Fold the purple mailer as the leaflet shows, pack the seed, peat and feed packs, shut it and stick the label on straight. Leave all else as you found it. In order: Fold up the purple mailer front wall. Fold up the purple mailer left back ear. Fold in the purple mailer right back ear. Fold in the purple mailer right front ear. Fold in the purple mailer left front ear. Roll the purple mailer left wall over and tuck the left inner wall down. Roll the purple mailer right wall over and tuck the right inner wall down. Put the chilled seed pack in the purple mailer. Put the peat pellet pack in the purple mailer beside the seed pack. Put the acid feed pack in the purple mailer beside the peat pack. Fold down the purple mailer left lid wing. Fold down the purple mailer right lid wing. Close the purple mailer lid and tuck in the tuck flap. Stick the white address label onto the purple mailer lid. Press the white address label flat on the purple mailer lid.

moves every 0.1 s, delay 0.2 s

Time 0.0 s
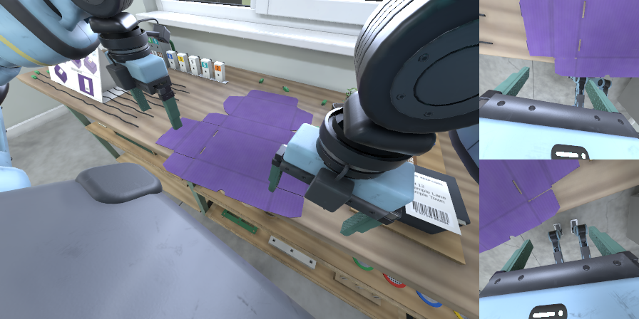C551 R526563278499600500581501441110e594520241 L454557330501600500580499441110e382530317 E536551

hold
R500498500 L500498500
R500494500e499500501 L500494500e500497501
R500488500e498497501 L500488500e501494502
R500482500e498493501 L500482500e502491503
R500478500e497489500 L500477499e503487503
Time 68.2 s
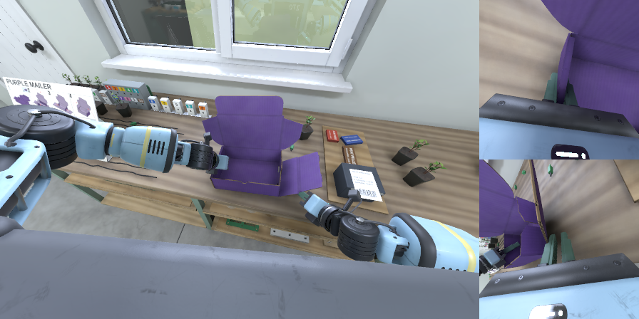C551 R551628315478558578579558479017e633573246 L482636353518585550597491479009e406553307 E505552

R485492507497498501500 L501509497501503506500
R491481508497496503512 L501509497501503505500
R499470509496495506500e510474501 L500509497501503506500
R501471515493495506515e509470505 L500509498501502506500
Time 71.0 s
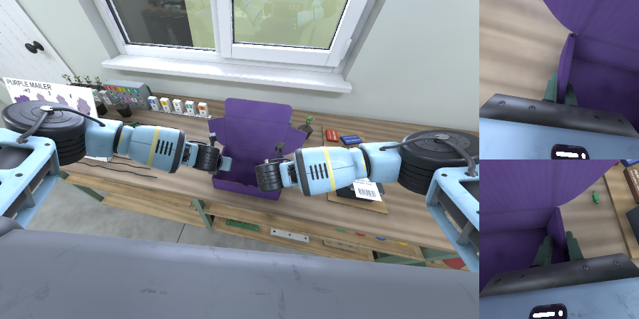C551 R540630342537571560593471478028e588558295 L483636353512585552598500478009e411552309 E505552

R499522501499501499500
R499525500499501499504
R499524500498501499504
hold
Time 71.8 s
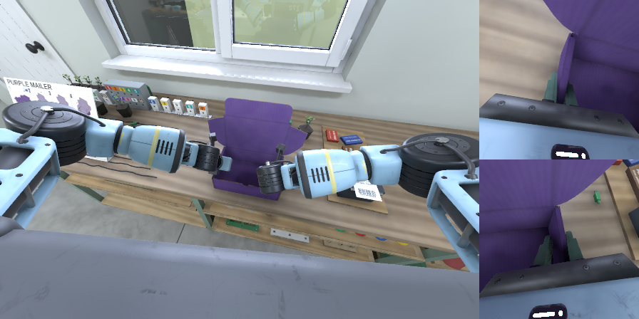C551 R540631342535570562594472479026e589559294 L483636353512585552598499478009e411552309 E505552

L500502499
R499501500500501499510
R499502500500501499507
hold
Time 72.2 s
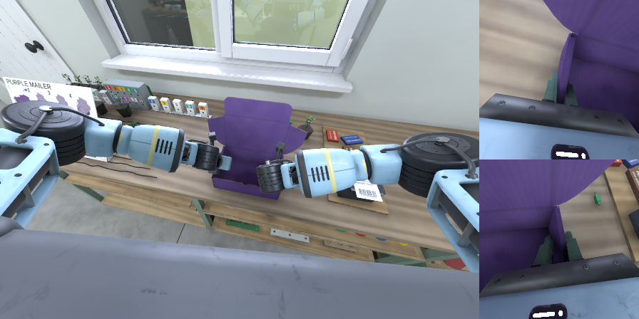C552 R540631342535570562593471479026e589559294 L483636354512585552598499478009e411552309 E505552

hold
R501503499
R502507498499500498500
R503510498499500497490
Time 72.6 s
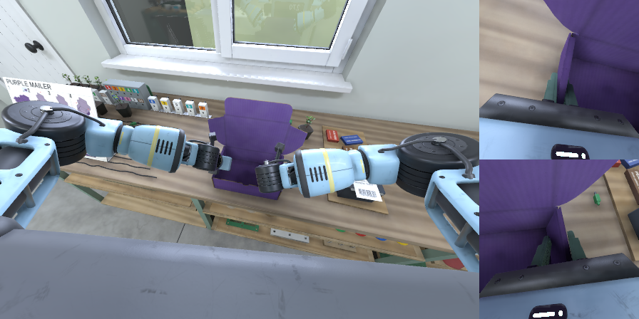C552 R540631342536570562593471478033e589560294 L483636354512585552598499478009e411552309 E505552

R503507498499501498490
R502508499499501499490
R502508499499501499490
R502508499499501499490
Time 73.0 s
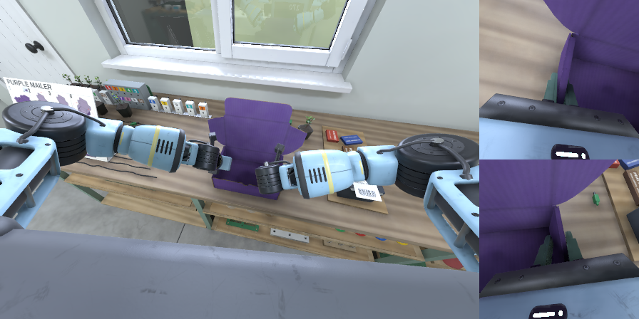C551 R540632342537569562593469479026e589560294 L483636354512585552598500478009e411552309 E505552

R500508499499501499496
R500508499499501498503
R500510499
R500507501
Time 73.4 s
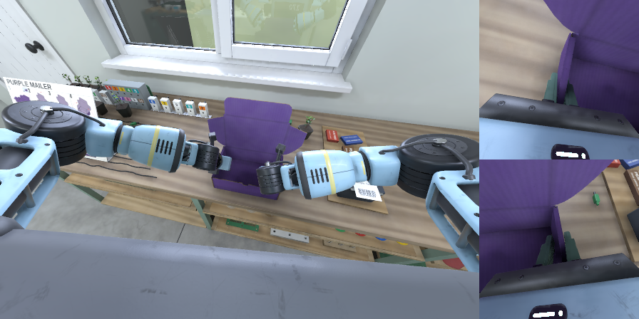C551 R541632342536570562593470479024e589560294 L483636354512585552598500478009e411552309 E505552

R499510500
R499512500
R499512500
hold
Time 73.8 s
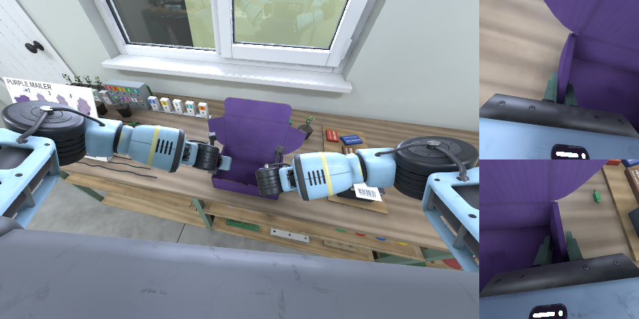C551 R541634342538569562592468479026e588562294 L482636354512585552598500478009e411552309 E505552

hold
R499510500500501499500
hold
hold
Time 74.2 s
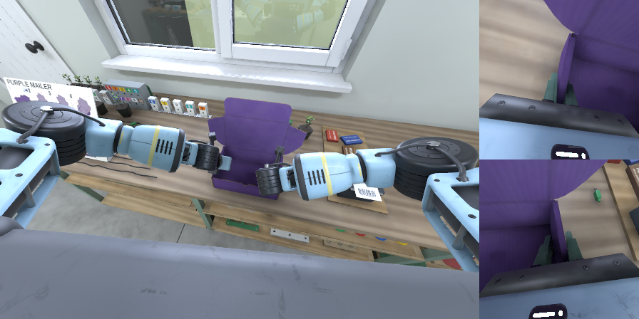C551 R541634342537570561593469479026e589562294 L482636354512585552598500479009e411552309 E505552

R499520501e491508500
R499528501
R499528501
R500502503500500500500 L500502503500500500500
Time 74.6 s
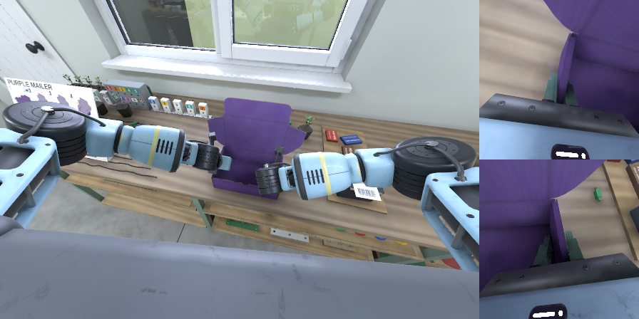C551 R541636343537570561593469479027e588562295 L482637355511585552598500479009e411553310 E505552

R500501504501500499496
hold
hold
hold
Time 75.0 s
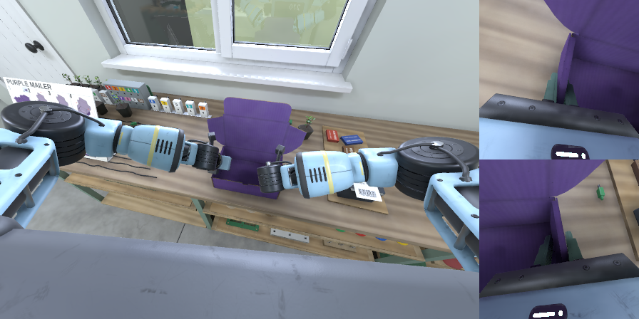C552 R541635342536572559593470481026e589562293 L482636354512585552598499479009e411552308 E505552

R501501490501509507535 L500502499500501500531
R501500482500514516540e516505492 L500502498500501501500
R498501491497506520540e525500488 L500499499500500501500
R494503506495494520532e528497487 L501495500
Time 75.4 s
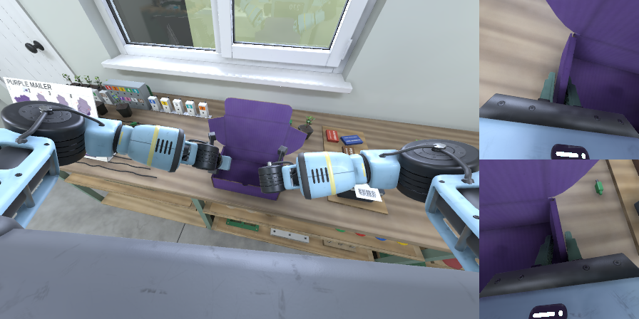C552 R541635339534575557594478473031e591563293 L482637354512585551598499478025e411552308 E505552

R495503508497493513500e519497491
R498502504499497505500
L499500500
hold
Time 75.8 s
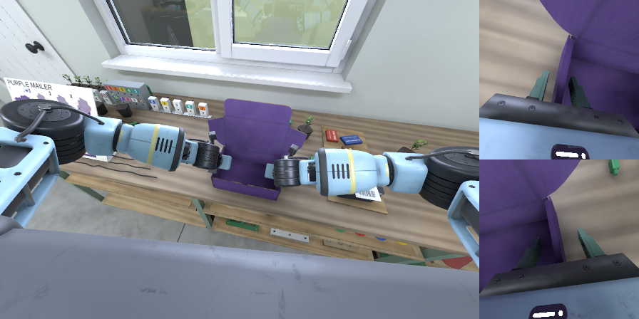C552 R539637340514583553597499477070e600562288 L482635354511585552598500479040e411551309 E505552

hold
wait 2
R500501499
R500502499
hold
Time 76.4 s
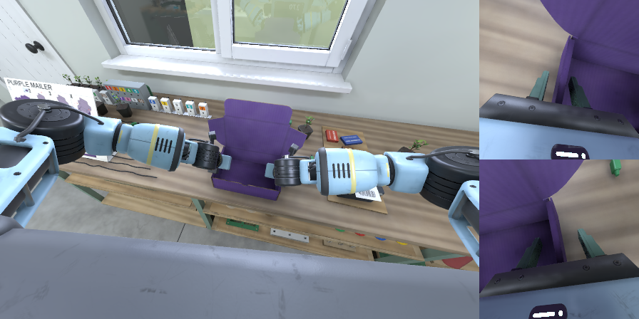C552 R539636341514583553597499477070e601562288 L482635354511585552598500479040e411551309 E505552

hold
hold
R500479499 L500479500
R501458499500500500504 L499459500
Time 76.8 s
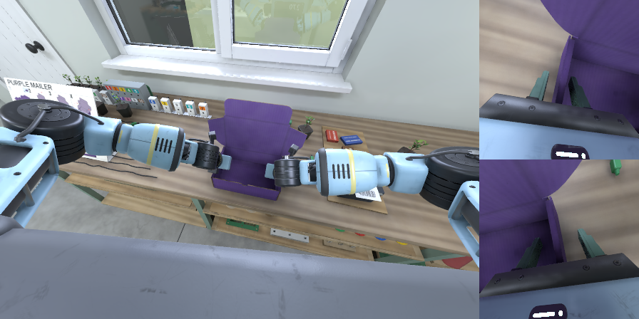C552 R539637340514583553597499477070e601563288 L482635354511585552598500479040e411551309 E505552

R504450498e511471499 L496452497500503500500e487467496
R510458495499502501500e514474496 L491459490498507501500
R524471491499508502500e520482490 L482468482497516503500
R538485485498514502500 L474478472496526505500
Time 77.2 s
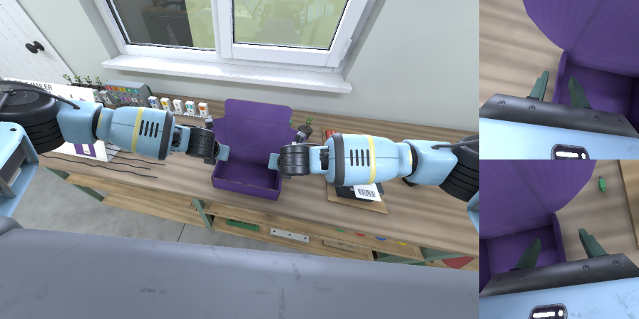C552 R541620340514583554597499477074e604555288 L481619353513585551597500475040e407543308 E505552

R545491482498517502500 L469483467495530506500
R548493482498518503500 L467483465495530506500
R551495486498518503500e530495472 L466484464495531506500
R552495490498518503500e527493472 L465484464495531505500
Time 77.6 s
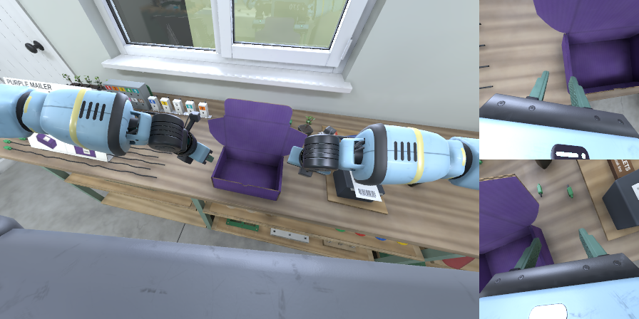C552 R557613333521585548590502457074e615550281 L470609341523589540581505441040e391531299 E505552

R551495494498517502500e524493473 L466484465495530505500e462502461
R552496497498518502500e522494473 L465484465495531506500e464509462
R552494499498518503500 L464483465495531506500
R552494499498518503500 L464483465495531506500
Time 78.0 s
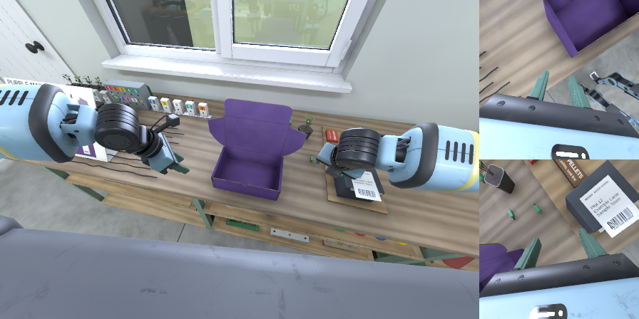C552 R579611329529588539576504435074e627548268 L455602326530593522546505412040e373528283 E505552

R552495498497518503500 L464484464495531506500
R551495499497518503500 L466485467495529506500
R550494503498517502500 L478491479496518504500
R550495507498517502500e504495492 L492497493498507502500
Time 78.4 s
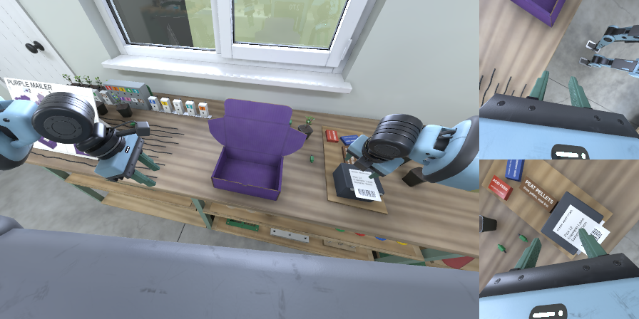C552 R602608328533590527555505417074e634546257 L439594310528596502502502400040e362532267 E505552

R549495511498517503500e502494496
R548495514499516503500e499496502
R547495516499516502500 L499501500
R543494516498515502500
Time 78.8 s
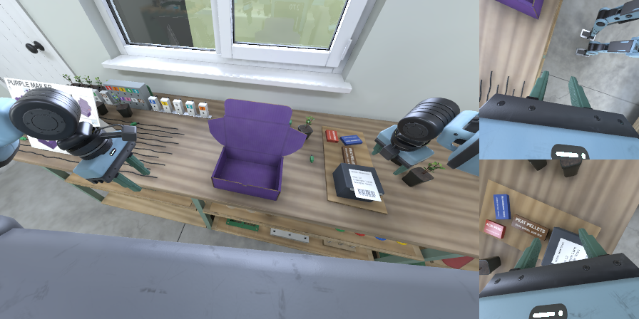C552 R624606332535593516532504405074e636545253 L435593307526597497490500400040e359533262 E505552

R526497510499509501500
R509499504
hold
hold
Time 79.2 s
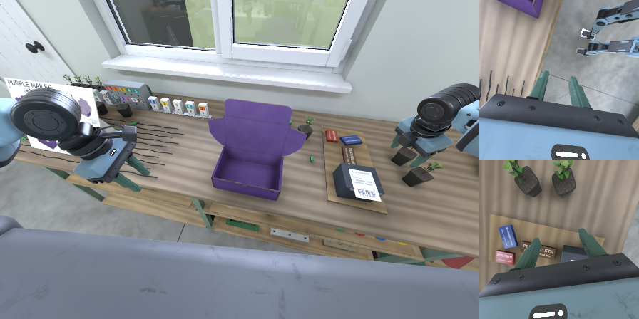C552 R639604337534594508515503401074e635544256 L435593307526597497491500400040e359533262 E505552

R500500500500500500500
hold
L500500501
L500499501
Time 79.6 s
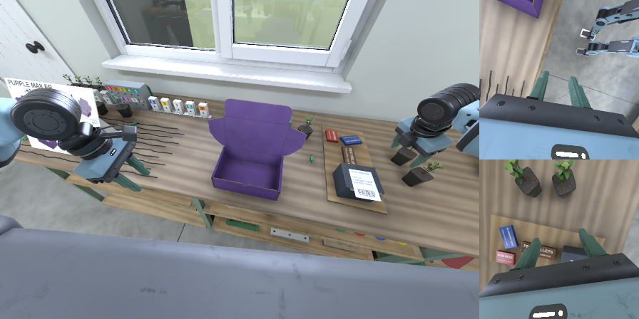C552 R639604337534594508515503401074e635544257 L435593307526597497491500400040e360533263 E505552

hold
hold
hold
B501498504
B506493518
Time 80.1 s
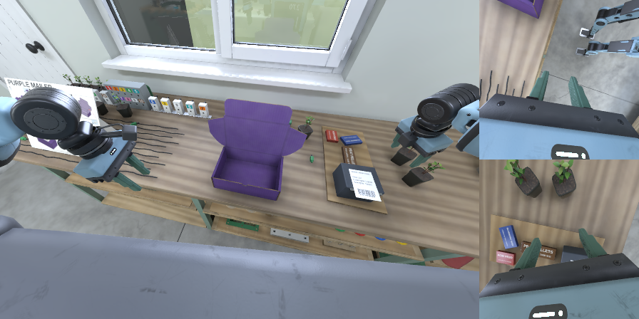C552 R639604337534594508515503401074e635544257 L435593307526597497491500400040e360533263 E505552

B512486536
B517479551
B519476559
B520476561
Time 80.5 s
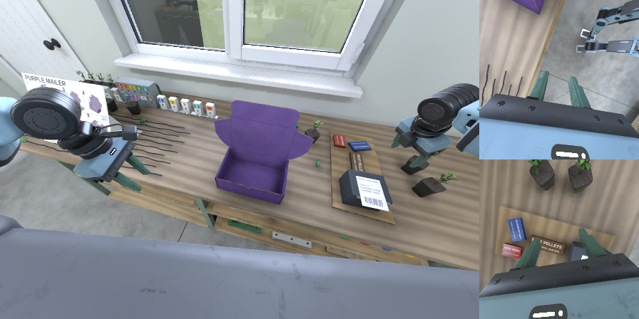C551 R639604337535593508515503401074e635544254 L435593308526597497491500400040e360533265 E505552

B518478555
L499501500 B514483542
B508491524
hold
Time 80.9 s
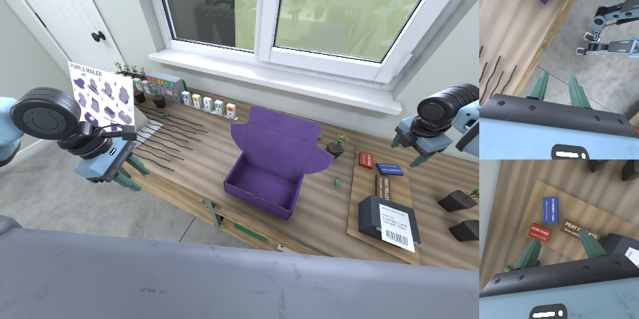C552 R638604337534594508515503401074e634544254 L435593307526597497491500400040e359533264 E505552

hold
hold
hold
hold
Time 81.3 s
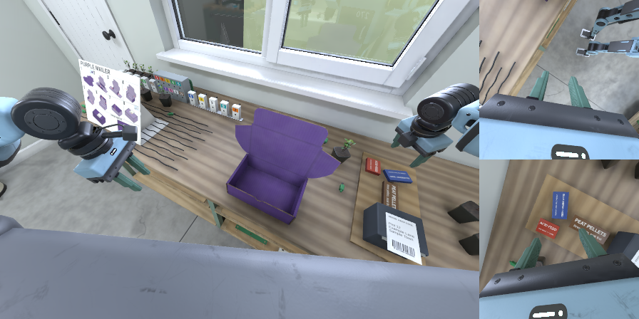C551 R639604337535593508515503401074e635544257 L435593307526597497491500400040e360533263 E505552

hold
hold
E498500
E483501
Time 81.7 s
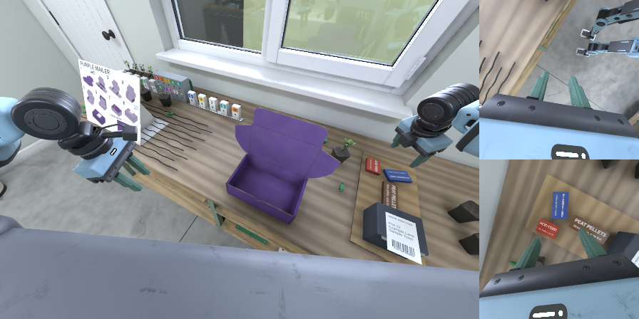C552 R639604337534594508515503401074e635544257 L435593307526597497491500400040e360533263 E505552

E454502
E421503
E396504
E388505
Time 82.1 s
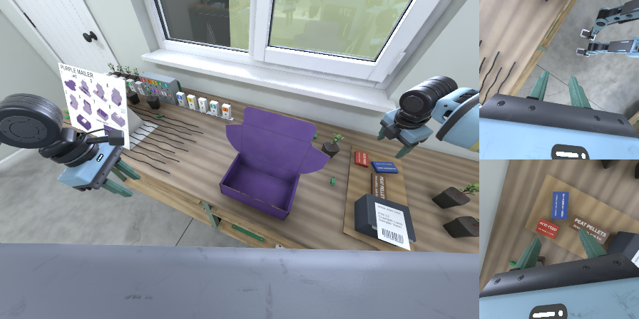C552 R627604351533594512526503403074e631544271 L428593300526597500501500400040e357533248 E499552

E401504
E431503
hold
hold
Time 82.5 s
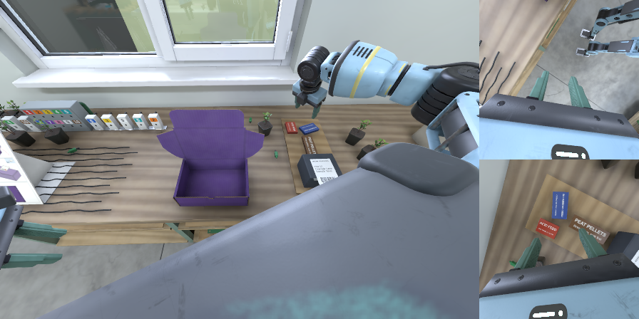C553 R562604395525594525565503424074e601544325 L405592263523597511545500410040e364532185 E473553

hold
hold
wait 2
R512512509499505500500
R523525518498511501500
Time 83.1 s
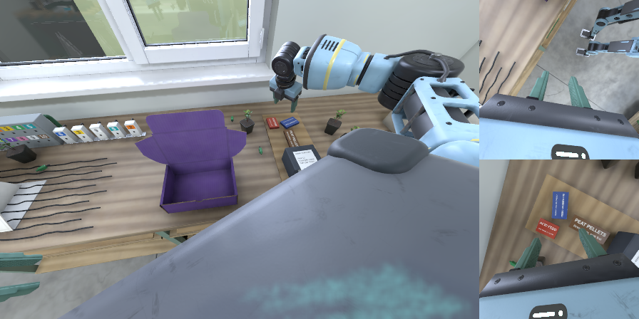C553 R548604400523594527571503430074e593544333 L403592255522597513552500415040e369532174 E468553

R528532522497513501500
R527530522498513501500
R527529521498513501500
R525527519498512501500
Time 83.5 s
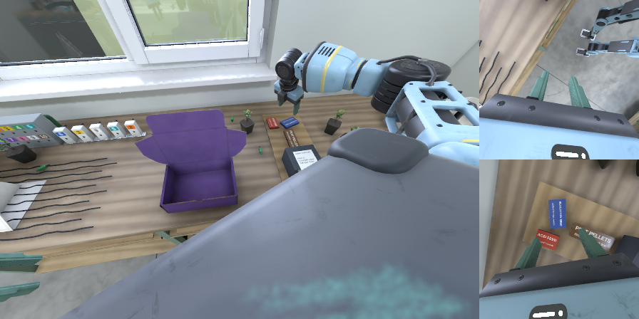C553 R556612406525594521562501421074e590548334 L403592255522597513552500415040e369532174 E468553

R516517512499507500500
hold
hold
hold
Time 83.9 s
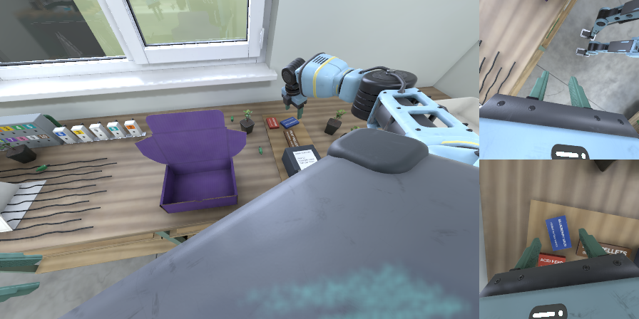C553 R566623413527595514548500412074e583553336 L403592255522597513552500415040e369532174 E468553

hold
hold
hold
R500499500
hold
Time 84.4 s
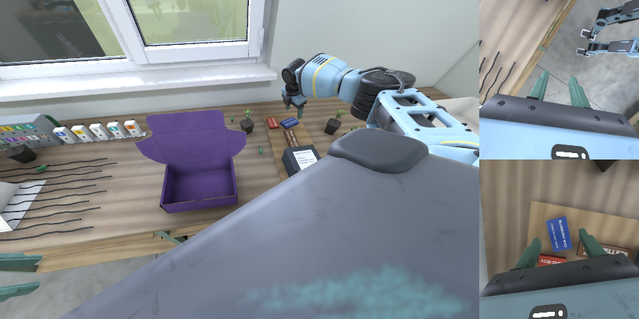C553 R567623414527595515548500412074e583553337 L403592255522597513552500415040e369532174 E468553

hold
hold
R499514502500499500497
R498528503
R498529502
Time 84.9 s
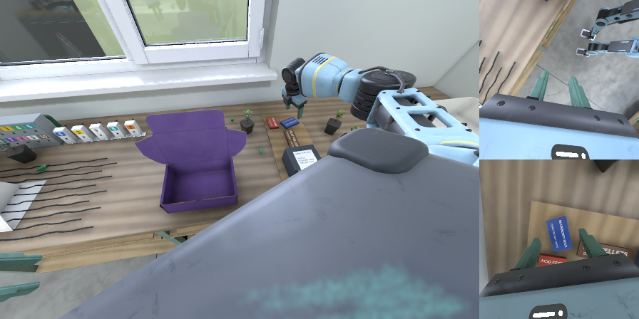C553 R567623414527595515548500412074e583553337 L403592255522597513552500415040e369532174 E468553

R499520501500500500497
R500517500
R500516500501500500497
R500510500e497501500
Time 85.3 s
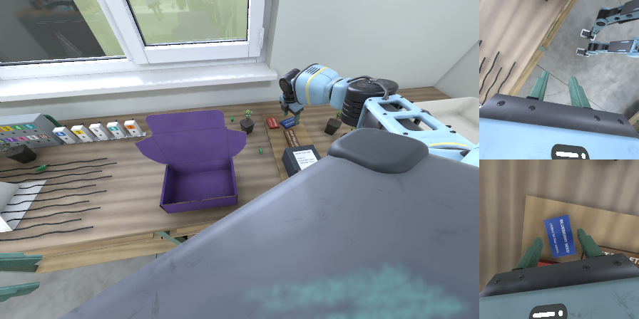C553 R566633414527595515549500413068e578559337 L403592255522597513552500415040e369532174 E468553

R500503500500499500497
hold
R500500499500500500497
R500500500
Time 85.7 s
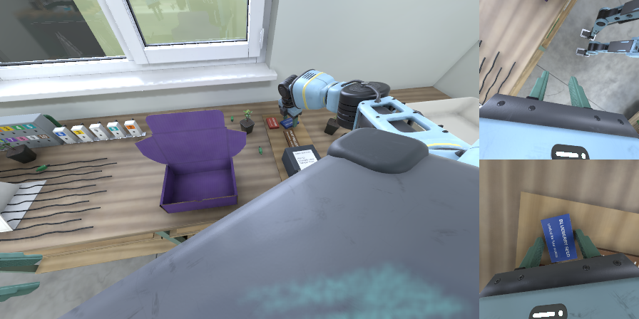C553 R566638415527595516549500413062e576560337 L403592255522597513552500415040e369532174 E468553

R500500500500500500497
hold
R500500500500500500497
hold
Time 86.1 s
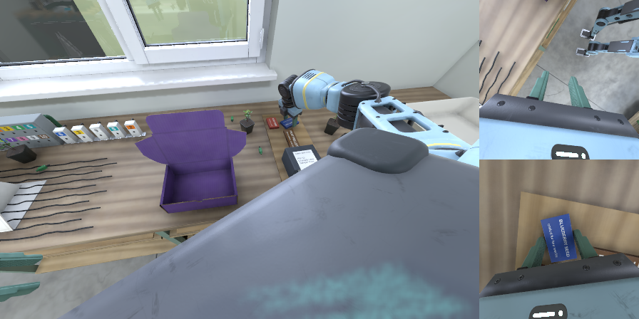C553 R566638415527595516549500413056e576560337 L403592255522597513552500415040e369532174 E468553

R500500500500500500497
hold
R500500500500500500497
hold
